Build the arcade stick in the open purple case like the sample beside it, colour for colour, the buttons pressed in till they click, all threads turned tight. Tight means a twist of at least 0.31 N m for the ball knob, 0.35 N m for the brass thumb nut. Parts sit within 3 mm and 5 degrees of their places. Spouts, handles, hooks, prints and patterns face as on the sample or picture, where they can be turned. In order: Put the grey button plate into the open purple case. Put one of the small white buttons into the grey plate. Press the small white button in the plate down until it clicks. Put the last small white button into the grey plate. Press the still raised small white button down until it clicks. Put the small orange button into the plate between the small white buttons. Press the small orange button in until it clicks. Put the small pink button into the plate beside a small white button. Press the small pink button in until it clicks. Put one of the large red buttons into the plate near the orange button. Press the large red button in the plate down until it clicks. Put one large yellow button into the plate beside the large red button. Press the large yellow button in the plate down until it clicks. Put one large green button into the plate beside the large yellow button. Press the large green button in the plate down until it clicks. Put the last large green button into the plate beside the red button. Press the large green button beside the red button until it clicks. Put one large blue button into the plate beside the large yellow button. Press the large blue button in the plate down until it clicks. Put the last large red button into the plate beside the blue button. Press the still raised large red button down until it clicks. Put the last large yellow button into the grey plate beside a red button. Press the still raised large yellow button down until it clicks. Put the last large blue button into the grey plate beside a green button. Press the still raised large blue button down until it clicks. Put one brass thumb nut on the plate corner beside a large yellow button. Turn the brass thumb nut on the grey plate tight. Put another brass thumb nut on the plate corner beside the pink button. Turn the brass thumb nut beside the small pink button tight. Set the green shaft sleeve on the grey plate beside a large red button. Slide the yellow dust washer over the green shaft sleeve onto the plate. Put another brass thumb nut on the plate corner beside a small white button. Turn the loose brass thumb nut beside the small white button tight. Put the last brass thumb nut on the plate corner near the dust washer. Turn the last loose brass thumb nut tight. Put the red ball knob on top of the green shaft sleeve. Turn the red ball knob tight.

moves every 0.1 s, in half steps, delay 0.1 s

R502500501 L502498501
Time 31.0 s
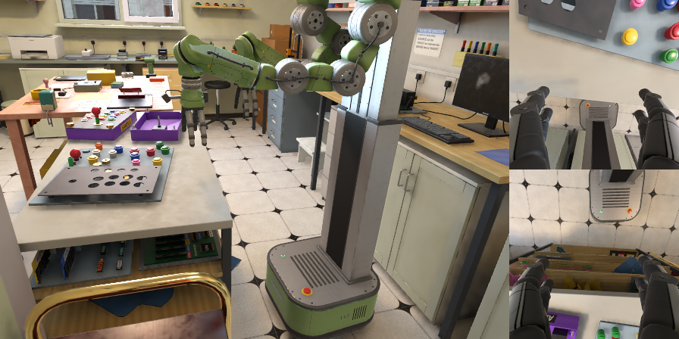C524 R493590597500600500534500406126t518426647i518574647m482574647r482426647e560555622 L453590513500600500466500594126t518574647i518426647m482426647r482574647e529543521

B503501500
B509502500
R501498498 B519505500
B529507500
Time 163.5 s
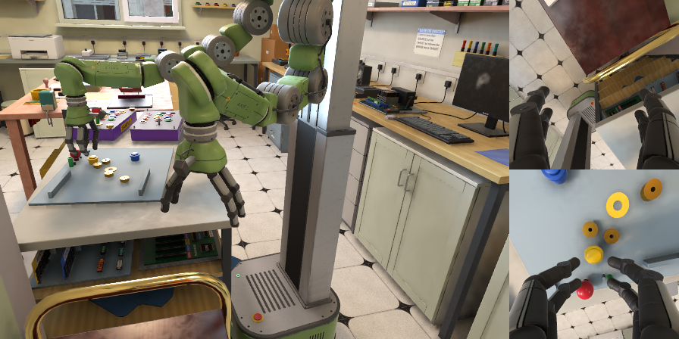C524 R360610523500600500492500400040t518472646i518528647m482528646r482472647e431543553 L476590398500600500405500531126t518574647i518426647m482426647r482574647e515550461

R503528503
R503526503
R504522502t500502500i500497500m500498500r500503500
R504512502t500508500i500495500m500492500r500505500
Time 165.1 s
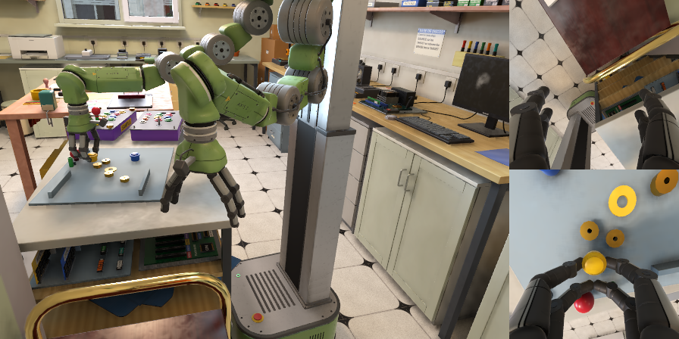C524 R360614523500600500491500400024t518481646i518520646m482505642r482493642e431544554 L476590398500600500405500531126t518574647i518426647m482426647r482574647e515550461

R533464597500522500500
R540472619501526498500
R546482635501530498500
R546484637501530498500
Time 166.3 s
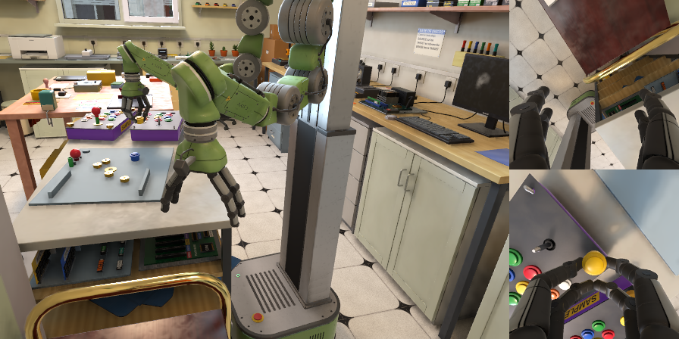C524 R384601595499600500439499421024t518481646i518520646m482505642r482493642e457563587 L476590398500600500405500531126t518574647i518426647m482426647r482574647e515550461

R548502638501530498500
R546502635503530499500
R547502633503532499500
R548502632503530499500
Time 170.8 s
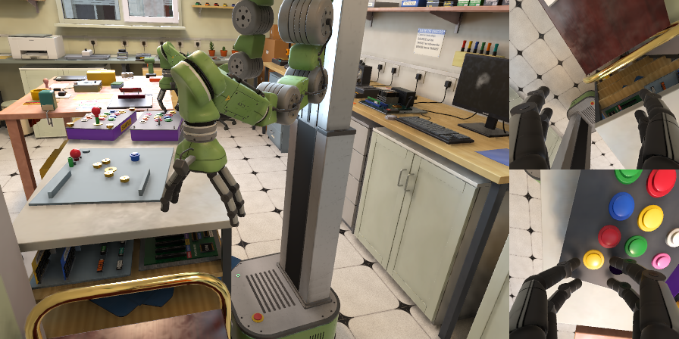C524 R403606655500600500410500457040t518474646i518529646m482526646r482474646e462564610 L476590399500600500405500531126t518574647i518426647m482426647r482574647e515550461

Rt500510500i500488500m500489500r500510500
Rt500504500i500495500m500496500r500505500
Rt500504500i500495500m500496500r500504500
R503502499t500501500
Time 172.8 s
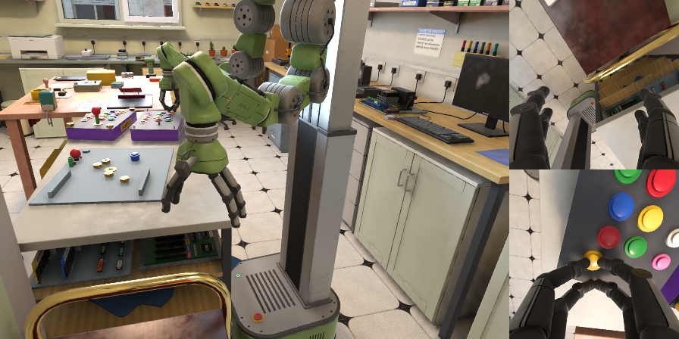C524 R403606654501600500410500457009t518487646i518512645m482506644r482495644e463563609 L476590399500600500405500531126t518574647i518426647m482426647r482574647e515550461

R497458401501486503500t501493500i500512502m500515503r500484502
R499460376502482501500t500488502i500516504r500485503
R498466362500480500500r500489502
R496472361498480499500m500505501
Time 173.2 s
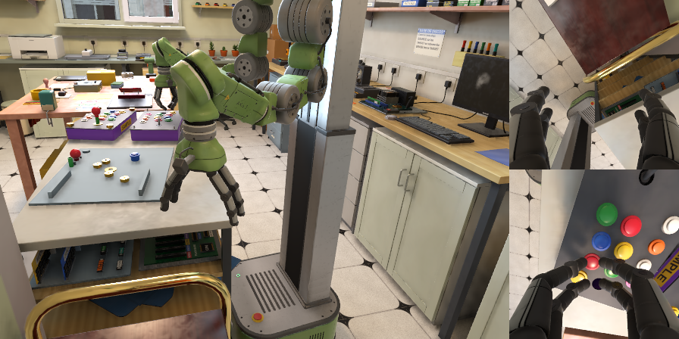C524 R402600637500600501414500449020t518481646i518517646m482517646r482483646e466562601 L476590399500600500405500531126t518574647i518426647m482426647r482574647e515550461

R494480362498480499500
R492488362498478499500
R492496362498478499500
R494502361498480499500
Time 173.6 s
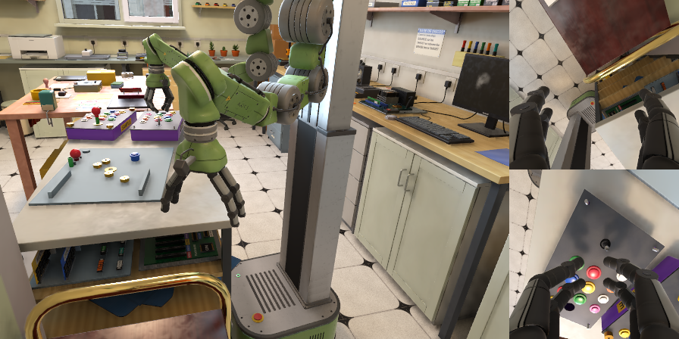C524 R401595609500600501422501437028t518478647i518522647m482522647r482478647e471561590 L476590398500600500405500531126t518574647i518426647m482426647r482574647e515550461

R494510361497480501500
R494520361497480501500
R494526361498478499500
R494528362498478499500
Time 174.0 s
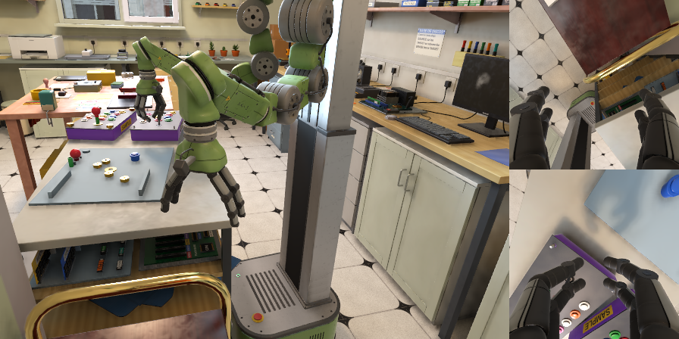C524 R400597580500600501432501427028t518478647i518522647m482522647r482478647e472563582 L476590398500600500405500531126t518574647i518426647m482426647r482574647e515550461

R494528362497480501500
R495526365497480501500
R496524378497482501500
R495522395497484501500
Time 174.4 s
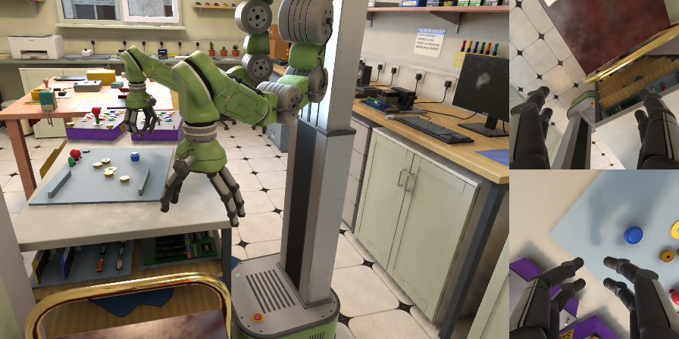C524 R398603552500600501443501418028t518478647i518522647m482522647r482478647e467568573 L476590398500600500405500531126t518574647i518426647m482426647r482574647e515550461

R496518418497488501500
R498516438497490501500
R501512468
R501508487
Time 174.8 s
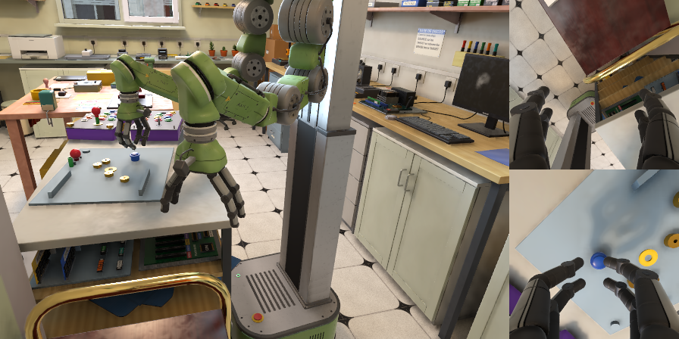C524 R398608534500600501451501413028t518478647i518522647m482522647r482478647e463569565 L476590398500600500405500531126t518574647i518426647m482426647r482574647e515550461

hold
hold
hold
hold
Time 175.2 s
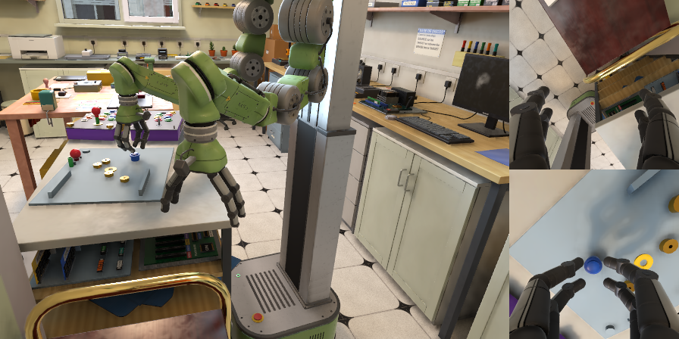C524 R398609532500600500452500412028t518478647i518522647m482522647r482478647e463570565 L476590398500600500405500531126t518574647i518426647m482426647r482574647e515550461

hold
hold
R500500504
hold
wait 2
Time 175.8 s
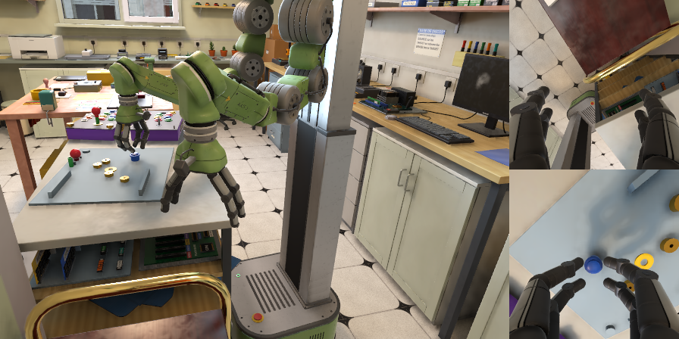C524 R397609532500600500452500412028t518478647i518522647m482522647r482478647e463570565 L476590398500600500405500531126t518574647i518426647m482426647r482574647e515550461

R503506503
R503516503
R501526503
R501530503
R501528503
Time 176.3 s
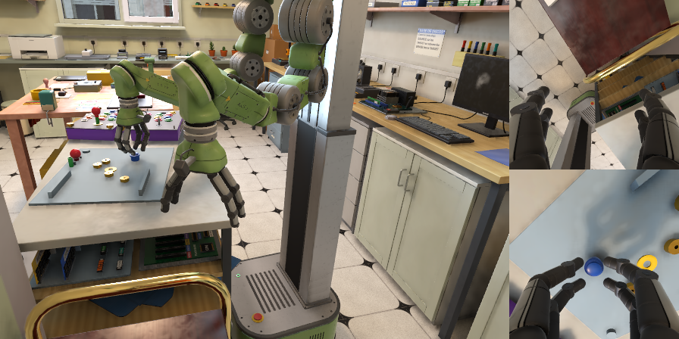C524 R397612532500600500452500412028t518478647i518522647m482522647r482478647e464572565 L476590398500600500405500531126t518574647i518426647m482426647r482574647e515550461

R502520501t500503500i500497500m500497500r500503500
R502514501t500509500i500492500m500491500r500508500
R503508503t500502499i500498499m500497499r500502499
R503504503t500505499i500492498m500492498r500508498
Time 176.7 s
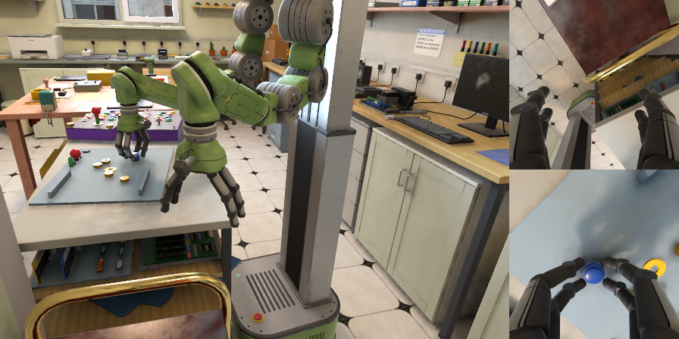C524 R397617532500600500452500412019t518483647i518518647m482518647r482482647e465574566 L476590398500600500405500531126t518574647i518426647m482426647r482574647e515550461

R501500503t500503500i500497500m500496500r500503500
Ri500497501r500503501
Rt500504501i500497501m500497501r500502501
Rt500501500i500499500m500499500r500501500
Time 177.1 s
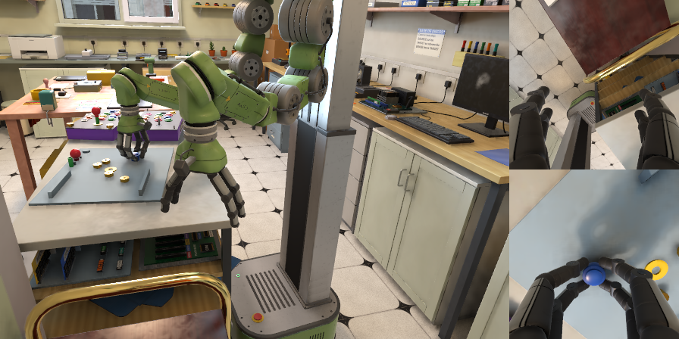C524 R397618532500600500452500412013t518486647i518515647m482514647r482486647e465574566 L476590398500600500405500531126t518574647i518426647m482426647r482574647e515550461

Rt500503498i500494497m500494497r500506497
R503496503t500506496i500490495m500489495r500510495
R502486512500498500500t500508496i500489495m500489495r500511495
R501476524m500490496
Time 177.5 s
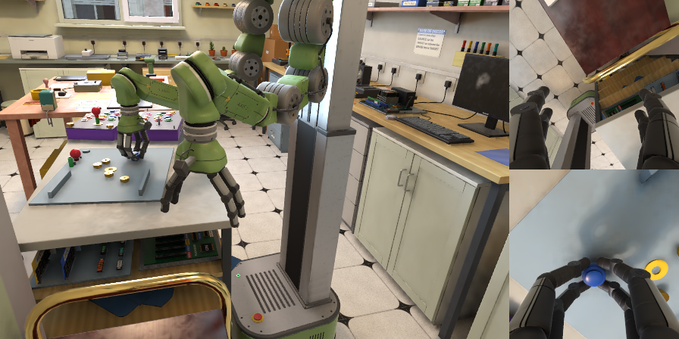C524 R398617533500600500452500412006t518488645i518511645m482510645r482489645e465574566 L476590398500600500405500531126t518574647i518426647m482426647r482574647e515550461

R500470546500496500500
R501468570500492500500r500507498
R499464598500490500500
R499462615501488498500
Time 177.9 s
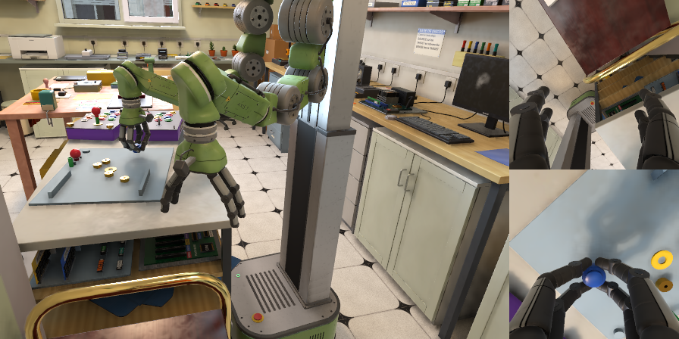C524 R397611543500600500456500410004t518490645i518509644m482508645r482491644e466572571 L476590398500600500405500531126t518574647i518426647m482426647r482574647e515550461

R498462626501488498500
R499460628501488498500
R499460630502488501500
R499460630502486501500
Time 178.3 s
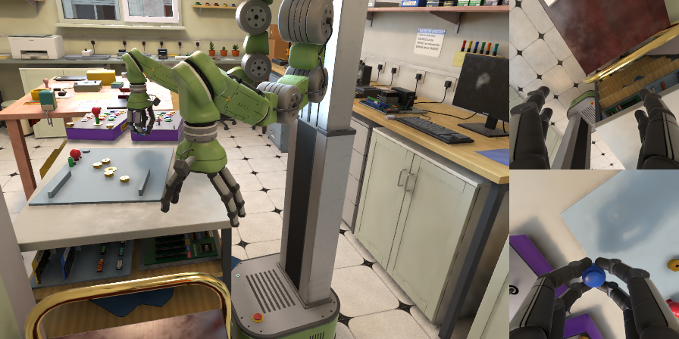C524 R397604565500600499463499407004t519490645i518509644m482508644r482491644e468568577 L476590398500600500405500531126t518574647i518426647m482426647r482574647e515550461

R499460630503486499500
R499462630503486499500
R499476630502488501500
R498490632502488501500
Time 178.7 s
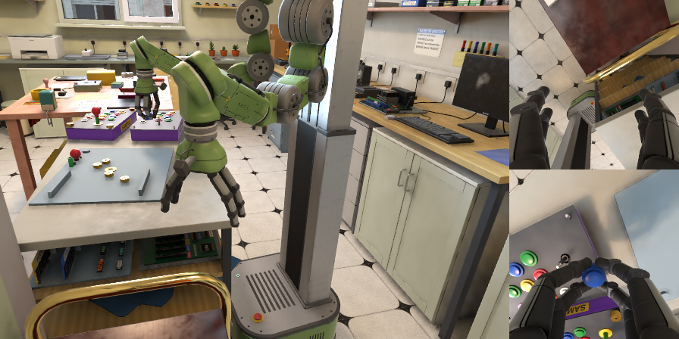C524 R396596592500600499472500404004t519490645i518509644m482508644r482491644e468561585 L476590398500600500405500531126t518574647i518426647m482426647r482574647e515550461

R498506632502486501500
R498518632503486499500
R498526632503486499500
R499526630502488501500
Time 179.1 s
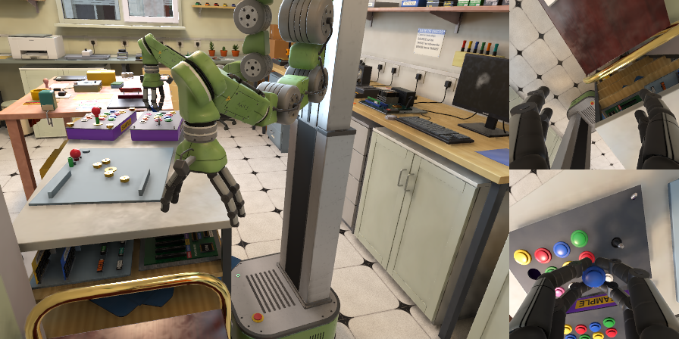C524 R395597622500600500482500402004t519490645i518509644m482508644r482491644e462559597 L476590398500600500405500531126t518574647i518426647m482426647r482574647e515550461

R500524617502488501500
R501520600502490501500
R499520578502492501500
R501518555501494503500
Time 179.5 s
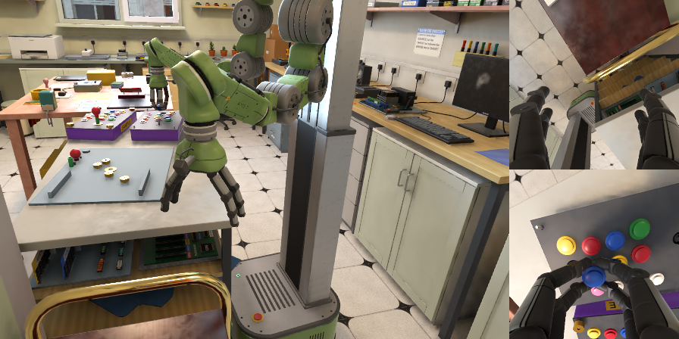C524 R395602643501600499489499401004t519490645i518509644m482508644r482491644e459558605 L476590399500600500405500531126t518574647i518426647m482426647r482574647e515550461

R501516529
R501510509
hold
R501500498502500501500
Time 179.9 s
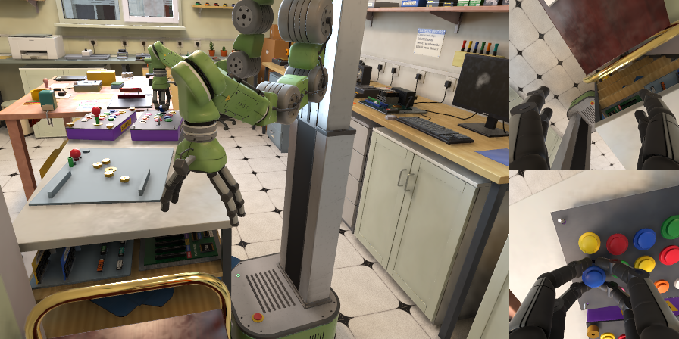C524 R394606650500600499492499400004t519490645i518509644m482508644r482491644e458559609 L476590399500600500405500531126t518574647i518426647m482426647r482574647e515550461

R503498499
hold
Re503454497
hold
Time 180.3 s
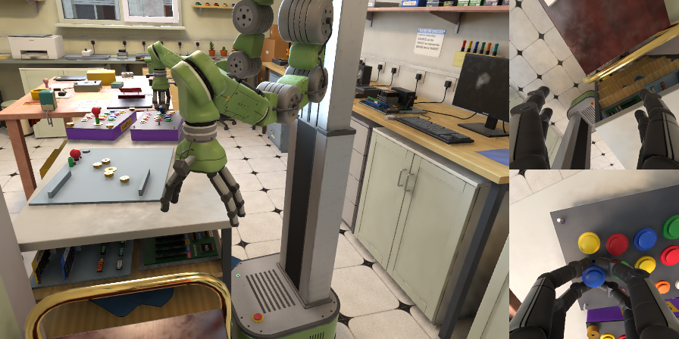C524 R394606650500600500492500400004t519490645i518509644m482508644r482491644e458559609 L476590399500600500405500531126t518574647i518426647m482426647r482574647e515550461

hold
Rr501507497
R503498499
R503498497
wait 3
R501500498
hold
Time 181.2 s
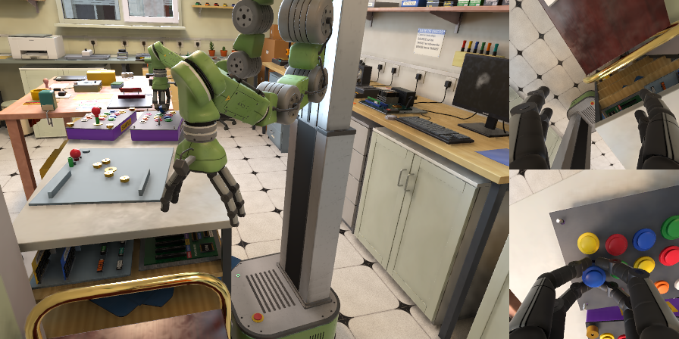C524 R394606650500600500492500400004t519490645i518509644m482508644r482492644e458559609 L476590399500600500405500531126t518574647i518426647m482426647r482574647e515550461

R503504499
R503506499t500504499i501494498m501494498r501505498
R503506499t500501499i500498499m500498499r500502499
R502504501t500499500i500501500m500501500r500499500
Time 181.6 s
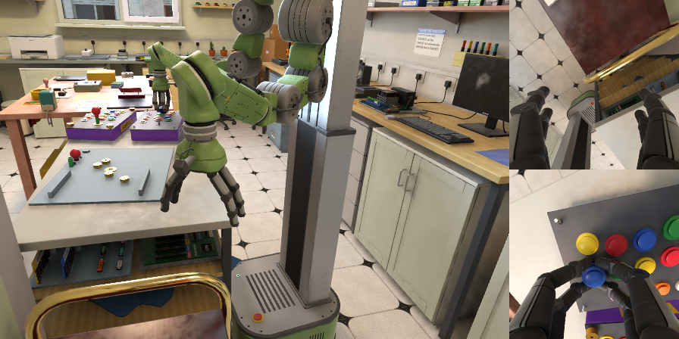C524 R394607649500600500492500400004t519490645i518509644m482508645r482492644e458560609 L476590399500600500405500531126t518574647i518426647m482426647r482574647e515550461

Rt500499500i500501500m500501500r500499500
Rt500498500i500502500m500502500r500498500
Rt500498500i500502500m500502500r500498500
Rt500495500i500505500m500507500r500494500
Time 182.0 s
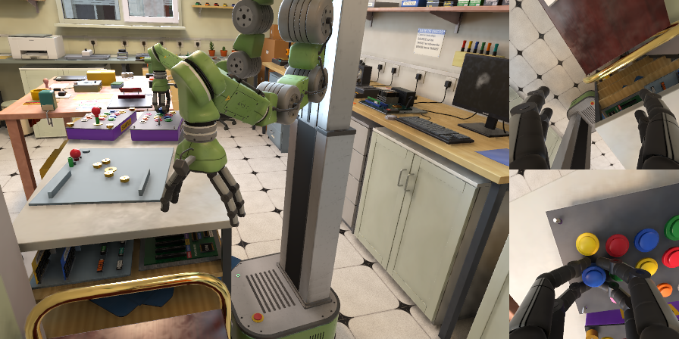C524 R394607650500600500492500400007t519488645i518511645m482510645r482490645e458560609 L476590399500600500405500531126t518574647i518426647m482426647r482574647e515550461

Rt500493501i500508501m500510501r500491501
Rt500493502i500508502r500491502
Rt500497502i500505502r500495502
Rt500499501m500502501
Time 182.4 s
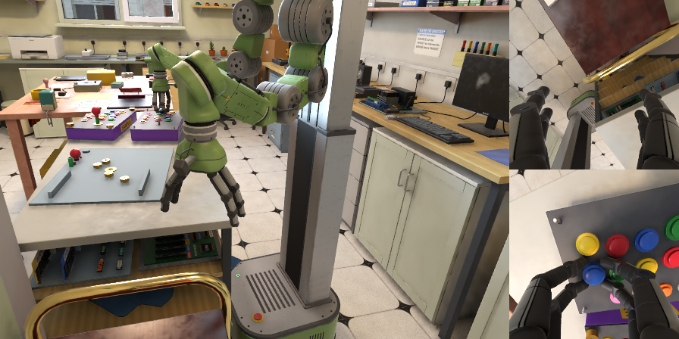C524 R394607650500600500492500400023t519480646i518519646m482519646r482481646e458560609 L476590399500600500405500531126t518574647i518426647m482426647r482574647e515550461

Rt500498500i500502500m500503501r500498500
Ri500502500r500498500
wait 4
R498492499
R494486499t500503500i500498500m500497500r500503500
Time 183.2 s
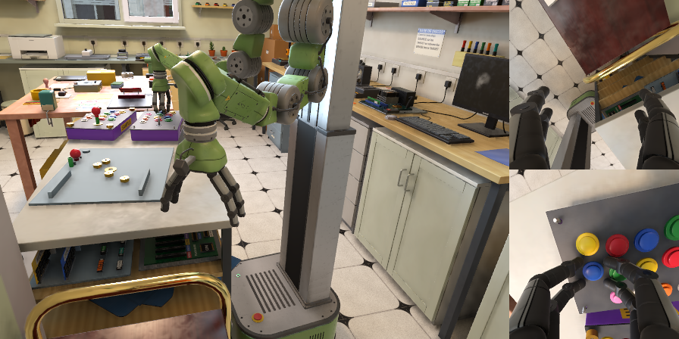C524 R394607650500600500492500400028t519478647i518522646m482522647r482478647e458560609 L476590399500600500405500531126t518574647i518426647m482426647r482574647e515550461

R487484501t500505500i500492500m500495500r500505500
R484490502i500495500m500495500
R484494502t500505500i500495500m500495500r500505500
R488496502t500505500i500495500m500495500r500505500
